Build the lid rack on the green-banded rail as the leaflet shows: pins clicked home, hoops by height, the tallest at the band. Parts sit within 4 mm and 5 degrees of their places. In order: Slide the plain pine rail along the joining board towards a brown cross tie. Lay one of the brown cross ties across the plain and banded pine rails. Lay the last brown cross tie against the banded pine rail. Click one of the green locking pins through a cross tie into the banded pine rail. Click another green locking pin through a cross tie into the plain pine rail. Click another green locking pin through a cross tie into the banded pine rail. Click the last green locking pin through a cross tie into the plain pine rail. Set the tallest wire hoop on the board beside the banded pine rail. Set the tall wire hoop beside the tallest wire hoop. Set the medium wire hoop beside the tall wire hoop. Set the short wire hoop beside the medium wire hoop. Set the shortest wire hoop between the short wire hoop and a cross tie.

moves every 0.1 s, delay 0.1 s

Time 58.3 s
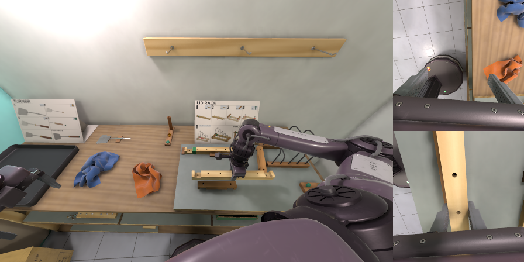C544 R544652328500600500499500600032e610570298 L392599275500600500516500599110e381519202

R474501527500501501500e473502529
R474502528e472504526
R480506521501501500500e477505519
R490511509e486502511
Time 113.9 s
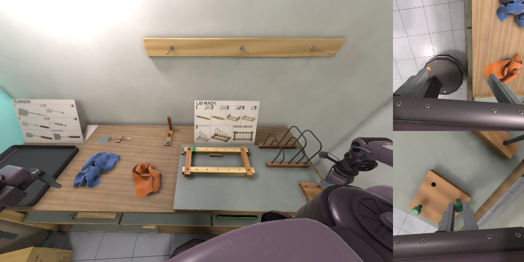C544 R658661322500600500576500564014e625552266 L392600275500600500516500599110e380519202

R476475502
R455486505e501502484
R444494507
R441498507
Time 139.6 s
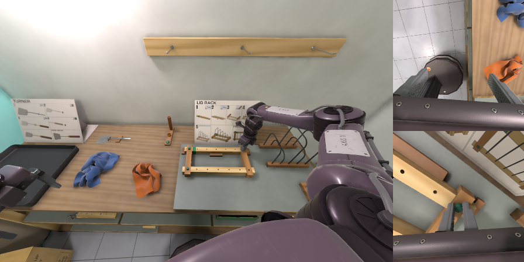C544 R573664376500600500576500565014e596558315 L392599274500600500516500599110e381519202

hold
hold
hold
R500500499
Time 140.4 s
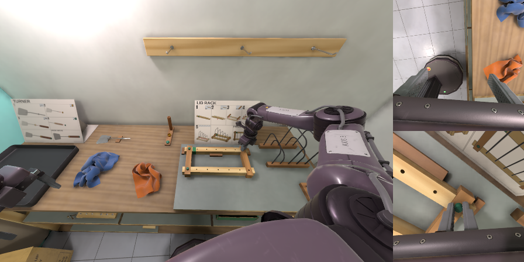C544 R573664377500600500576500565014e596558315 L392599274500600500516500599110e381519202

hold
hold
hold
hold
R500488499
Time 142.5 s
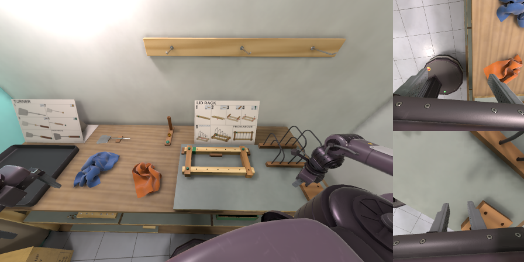C544 R625657320500600500576500565032e626551255 L392599275500600500516500599110e381519203

R554499476
R549499479
R543500481
R529503487
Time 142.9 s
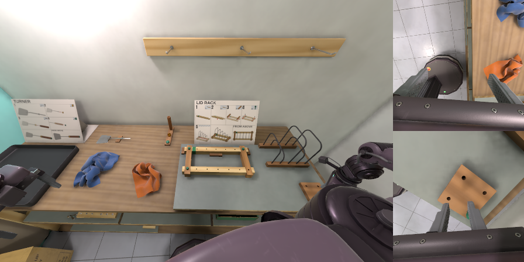C544 R649656310500600500576500565032e626549251 L392599275500600500516500599110e380519203

R516506493
R506504497
hold
hold
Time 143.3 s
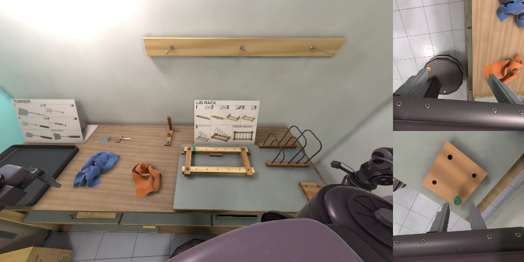C544 R658658307500600500576500565032e626549252 L392599275500600500516500599110e380519203

hold
hold
hold
R499500499
hold
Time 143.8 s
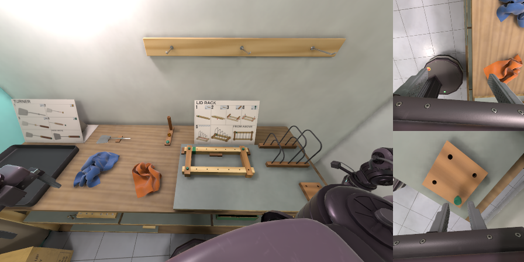C544 R658658307500600500576500565032e626549252 L392599275500600500516500599110e380519203

hold
hold
R498505499
R498510500
R499512501
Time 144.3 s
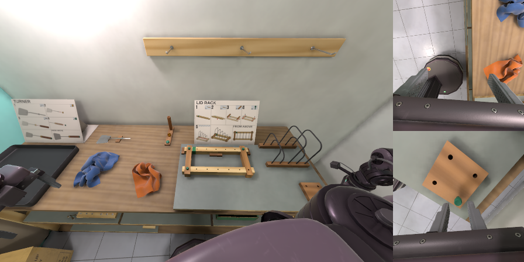C544 R658660307500600500576500565032e626549253 L392599275500600500516500599110e381519203

R499510499500500500468
R499506499
hold
hold
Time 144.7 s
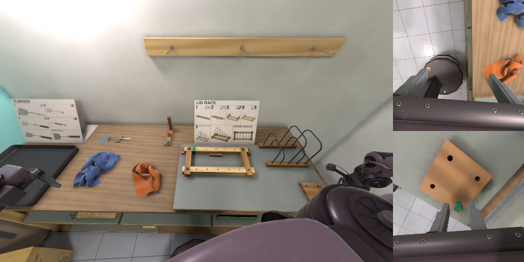C544 R657664307500600500576500565032e626551255 L392599275500600500516500599110e380519203

hold
hold
R500497499
R500490499
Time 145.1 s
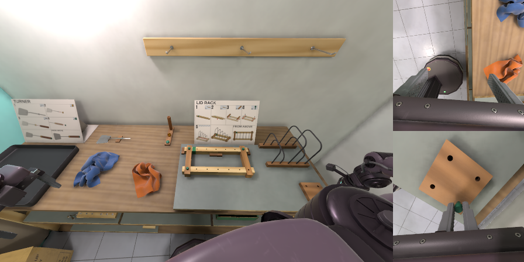C544 R657664307500600500576500565014e626551255 L392599275500600500516500599110e381519203

R499481498e500496490
R499471498e499494487
R495467501
R478476508
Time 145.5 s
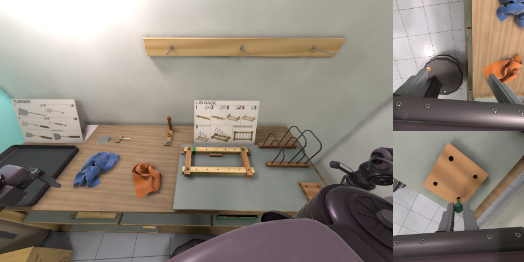C544 R657657307500600500576500565014e626549251 L392599275500600500516500599110e380519203

R458487517
R448494522
R445498523
R445500523e502508512
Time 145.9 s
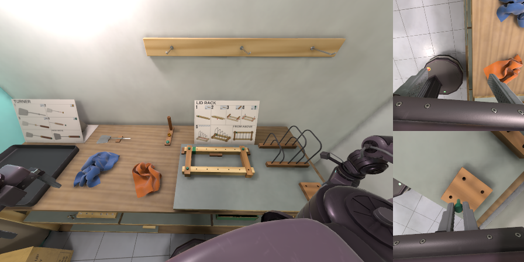C544 R642650314501600500576500565014e625547249 L392599275500600500516500599110e381519203

R445500523
R445500522
R445500522
R445499523
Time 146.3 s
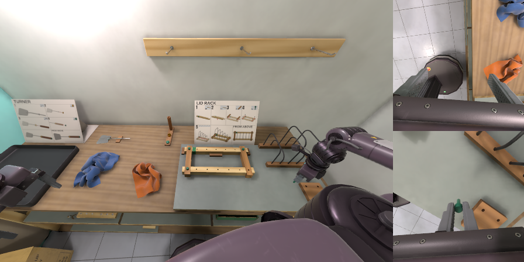C544 R618650324501600500576500565014e626550257 L392600275500600500516500599110e381519203

R445499522
R445500522
R446500522
R451499520
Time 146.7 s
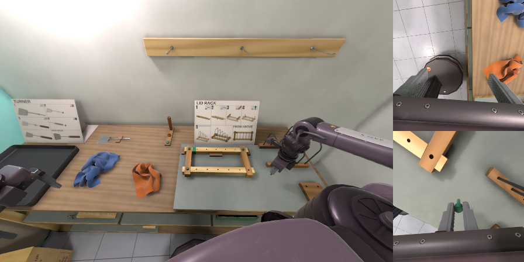C544 R593650334501600500576500565014e624552273 L392600275500600500516500599110e381519203

R458499517
R470500511
R481500507
R491499503
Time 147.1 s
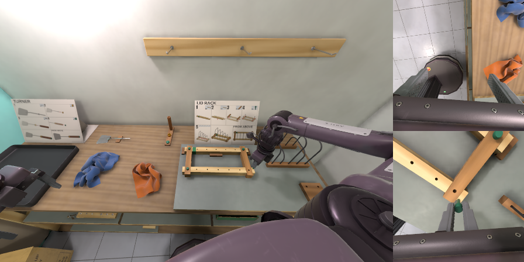C544 R575651341501600500576500565014e619553288 L392600275500600500516500599110e381519202

hold
hold
R500499499
hold
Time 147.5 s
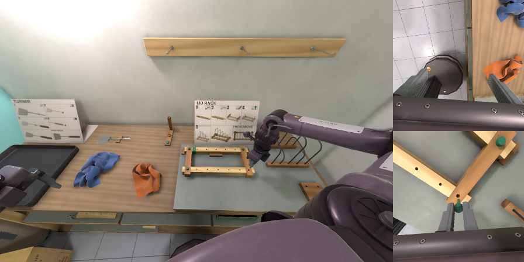C544 R573651342500600500576500565014e617553291 L392600275500600500516500599110e381520202

R499503499
R499509498
R499512498
R500511499
R501509499
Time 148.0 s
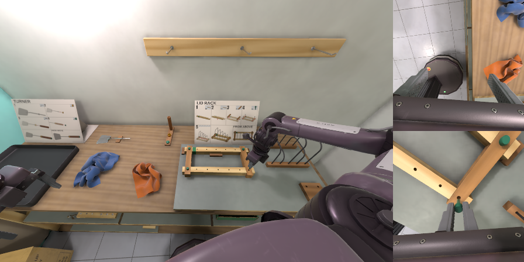C544 R572654342500600500576500565014e617554292 L392600275500600500516500599110e381519202

R500508499
R500506498
R500503499
R500500499
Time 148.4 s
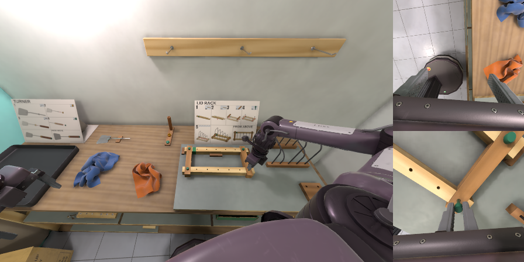C544 R573658342500600500576500565014e616554293 L392600275500600500516500599110e381519202

hold
hold
R500504499
R500508499
R500510499
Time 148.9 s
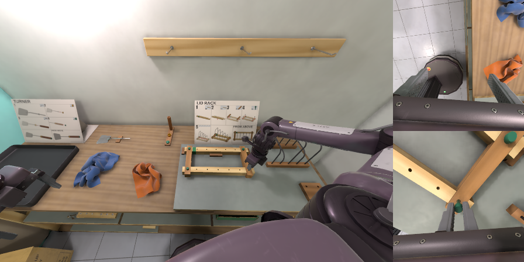C544 R573659342500600500576500565014e616555293 L392600275500600500516500599110e381519202

R500512499
R500513499
R500514499
R500516499
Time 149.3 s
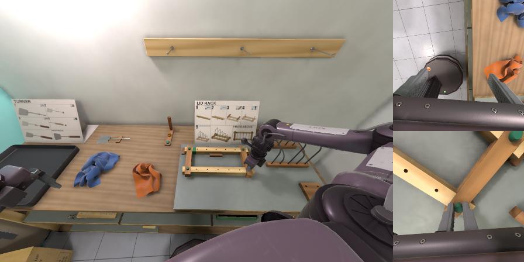C544 R573663342501600500576499564014e615555295 L392600275500600500516500599110e381520203

R500514499
R500512499
hold
hold
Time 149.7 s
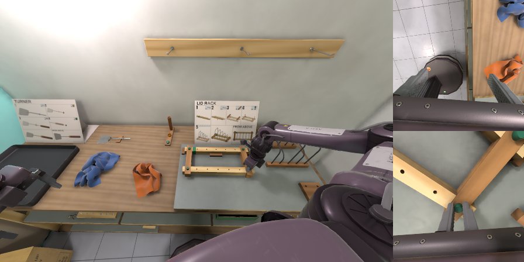C544 R573665343501600501576499565014e615556297 L392600275500600500516500599110e381520204

R500508499
R500503498
R500499498
R500496499
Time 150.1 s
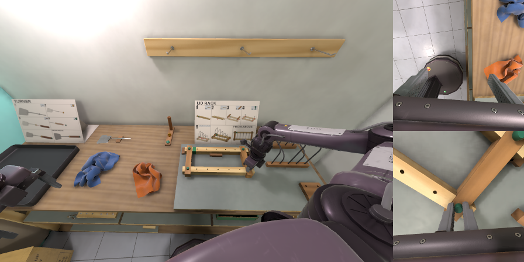C544 R573664342501600500576499565014e615556296 L392600275500600500516500599110e381519203

R500495499
hold
hold
hold
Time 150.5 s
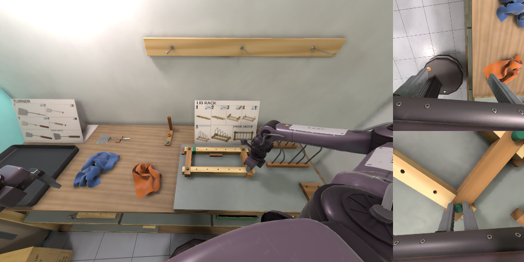C544 R572664342500600500576500565014e615555295 L392599275500600500516500599110e381519202

R500500499
R500502499500501500518
hold
hold
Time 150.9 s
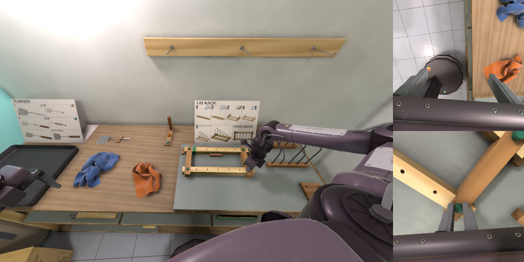C544 R572664342500600500577500564014e615556295 L392599275500600500516500599110e381519202

hold
hold
hold
hold
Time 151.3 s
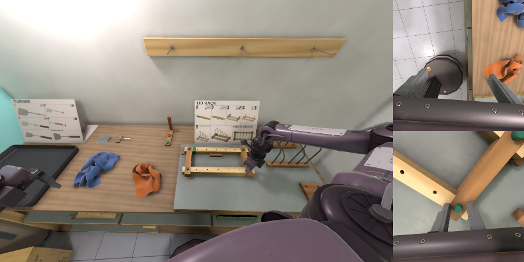C544 R573664342500600500577500564032e615556295 L392600275500600500516500599110e381519202

hold
R500492499
R500483499
R500475498
R499472498
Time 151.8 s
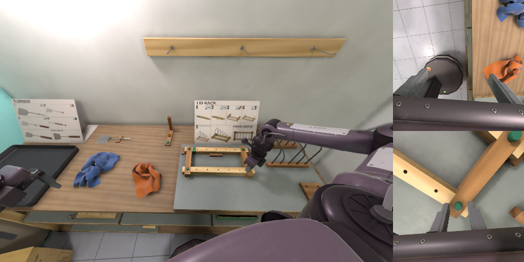C544 R573661342500600500577500564032e616555294 L392600275500600500516500599110e381519202

R500477499
R500485499
R500492499
hold
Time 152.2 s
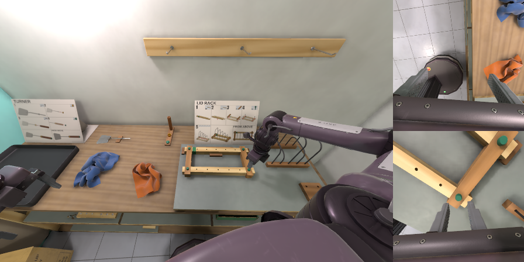C544 R572651342500600500577500564032e617554291 L392600275500600500516500599110e381519202

hold
R500499499
R500496499e499497501 L500496498e501495502
R500490499e499491501 L500490498e501489502
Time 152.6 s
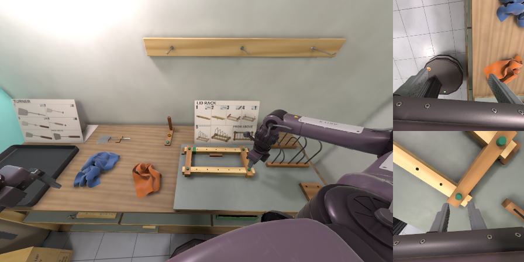C544 R572650342500600500577500564032e617554291 L392600275500600500516500599110e381520202

R500484499e499484502 L500484499e500483502
R500479499e499480501 L500479499e500479502
R500474499e500479500 L500474498e501477502
R500474499e500479500 L500474498e501477501
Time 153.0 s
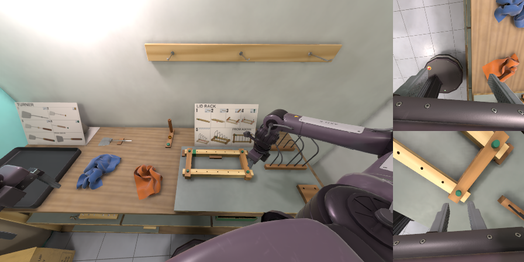C544 R573650342500600500577500564032e618555290 L392599275500600500516500599110e381520202

R500476499e499479501 L500476499e501477502
R500478499e499479502 L500479499e500478503
R500479499e499479502 L500480499e500478502
R500480499e499479502 L500480498e500478502
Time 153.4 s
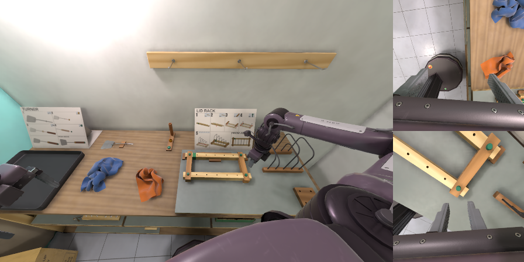C544 R573649342500600500577500564032e618554290 L392598275500600500516500599110e381520202

R500479499e499479502 L500479498e500478502
R500477499e499479502 L500478498e500478502
R500478499e499479502 L500479499e501478502
R500479498e499480502 L500479499e501478502
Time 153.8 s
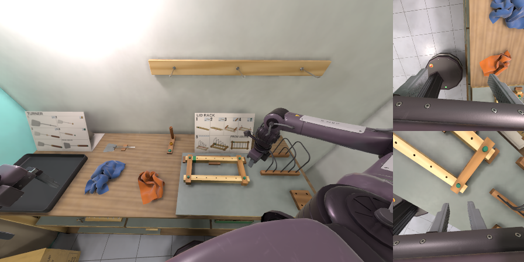C544 R573649342500600500577500564032e618554290 L392598274500600500516500599110e381520202

R499480499e499480502 L500480498e500479502
R500482499e499480502 L500482498e500480502
R500486499e498481503 L500486499e499481503
R500492499e499488503 L500493499e500488503
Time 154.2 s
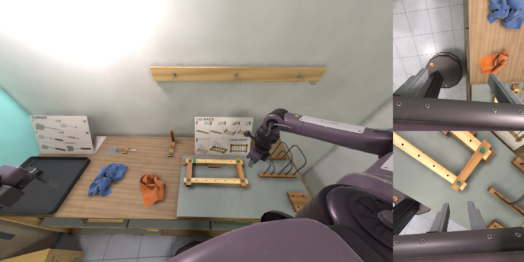C544 R573650342500600500577500564032e618554290 L392598275500600500516500599110e381520202

hold
hold
hold
hold
hold
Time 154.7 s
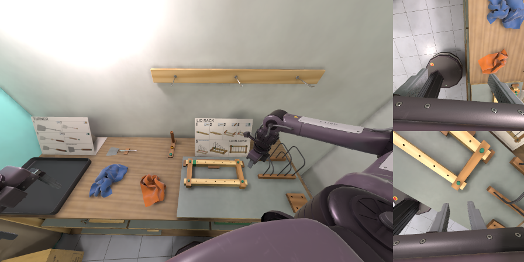C544 R573651342500600500577500564032e618553290 L392600275500600500516500599110e381519202

B499497494
B497488480
B494477462
L506497500 B492469449
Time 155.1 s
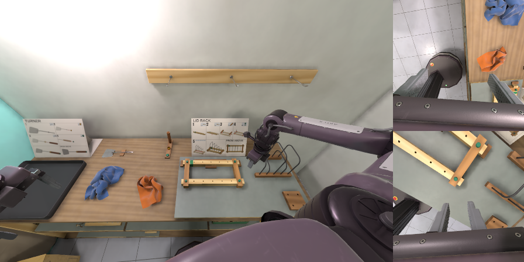C544 R574650342501600500577499564032e618553293 L393600275501600500516500599110e383519201

R508502501500500501500 B491465442
B490465443
R500499498 B492471451
B495480466
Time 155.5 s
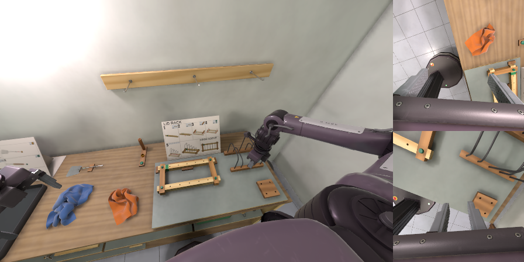C545 R572651341500600499577501564032e613553290 L392599274500600500516500599110e378519198

B498491485
hold
hold
hold
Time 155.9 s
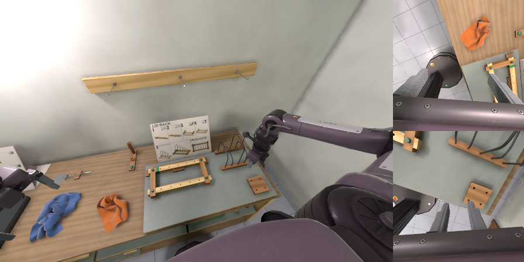C544 R571650342500600500577500564032e617554291 L391600274500600500515500599110e380520202

hold
hold
hold
hold
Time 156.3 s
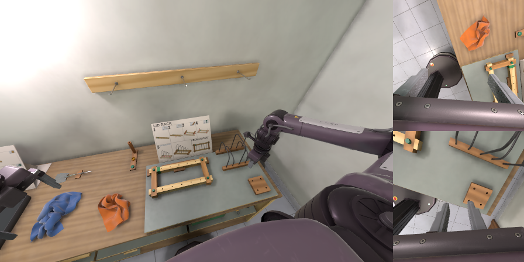C544 R573651342500600500577500564032e617553290 L392599274500600500516500599110e381519202

hold
hold
R499499509500503500496
R501500522500507500500
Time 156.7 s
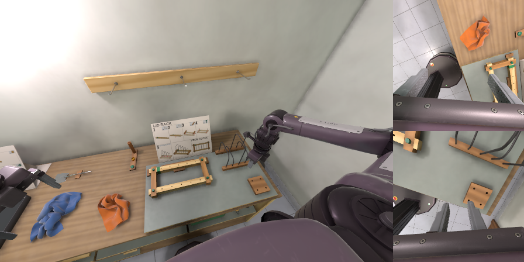C544 R573651342500600500577500564032e618553291 L392600275500600500516500599110e381519202

R502501537500511500500
R502501550500515500500
R501501556501516500500
R500501555501516500500
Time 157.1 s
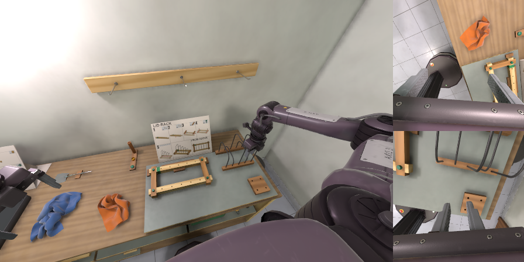C544 R573651361500600499588500548028e611555301 L392599275500600500516500599110e381519202

R500500550501515500500
R501499542501513499500
R501499530501510499500e471501522
R501499518501506500500
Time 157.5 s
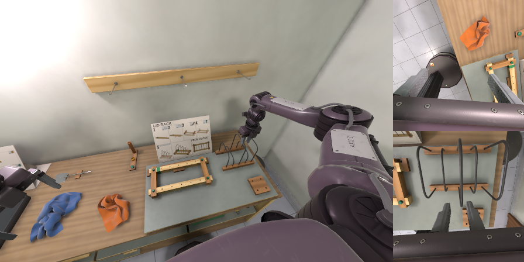C544 R573652381500600499596500528028e597557314 L392600274500600500516500599110e381519201

R501498509501503500500
hold
hold
hold
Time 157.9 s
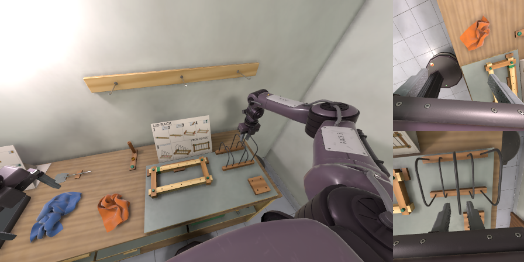C544 R573652385500600500597500524028e592557318 L392599274500600500516500599110e381519201

hold
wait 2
R501499498
hold
hold
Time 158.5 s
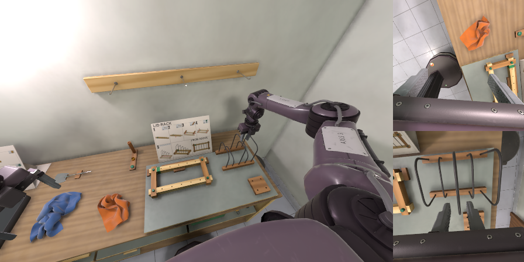C544 R574652385500600500597500524028e592557318 L392599274500600500516500599110e381519201

hold
R499505499
R499511499500499500500
R500513499
R500513498
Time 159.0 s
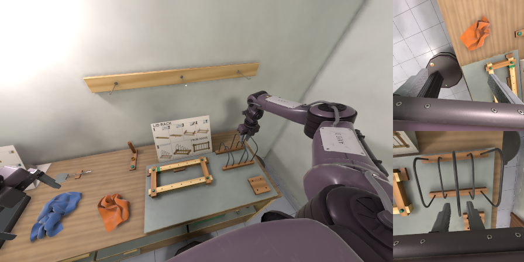C544 R573654386500600500597500525028e591558318 L392599274500600500516500599110e381519201

R500511498
R500509498500500500472
R500505499
R500501499
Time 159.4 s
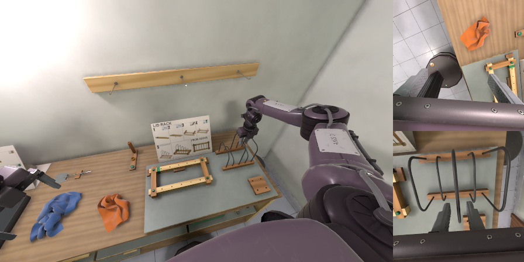C544 R573660385500600500597500525028e590560319 L392599274500600500516500599110e381519201

hold
hold
hold
R500497498
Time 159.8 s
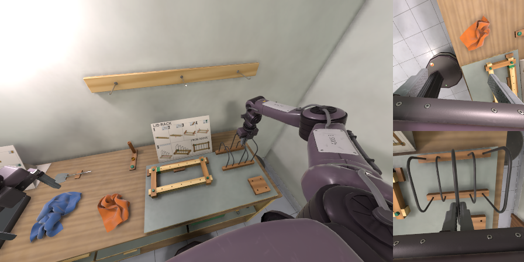C544 R573660385500600500597500525005e589561319 L392599274500600500516500599110e381519201

R500491498
R500482499
R500474499
R500467498
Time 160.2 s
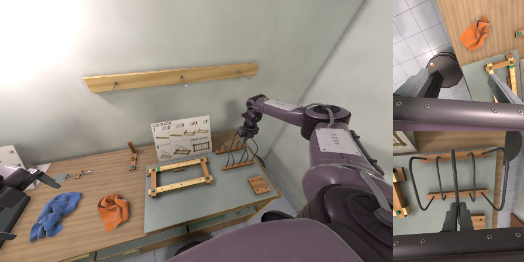C544 R574657385500600500597500525005e591559318 L392599274500600500516500599110e381519201

R500455498e505482498
R499446498e503471498
R498441498e501465498
R495442497e497465499
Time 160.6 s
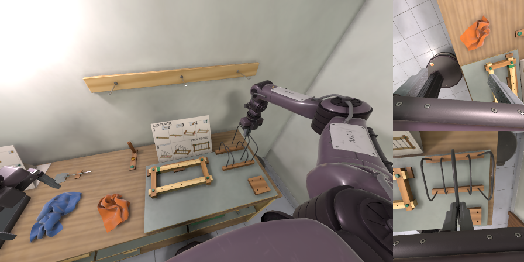C544 R573639385500600500597500525005e594551316 L392599274500600500516500599110e381519201

R480454491e494470500
R462468486e492476501
R451483482e489484504
R445494480e486490507
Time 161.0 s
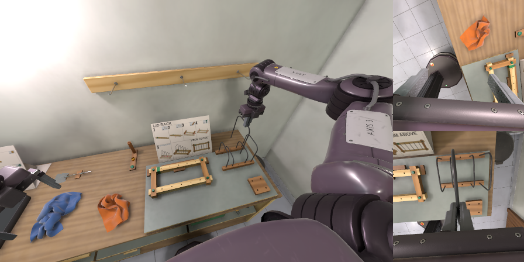C544 R565619382500600500597500525005e594538315 L392599274500600500516500599110e381519202

R444501479e482491509
R445503480e478491511
R445505480e476494512
R445507479
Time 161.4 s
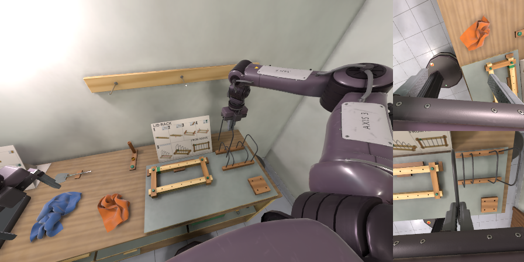C544 R541618374501600500597499525005e587533318 L392599274500600500516500599110e381519201

R446510479
R446513480
R447515481
R448516481e461504512
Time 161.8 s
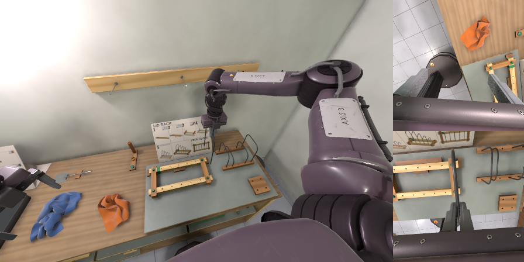C544 R517623365501600500597499525005e575534324 L392600274500600500516500599110e381519201

R448516480
R448515480
R448515481
R448516481e452512503
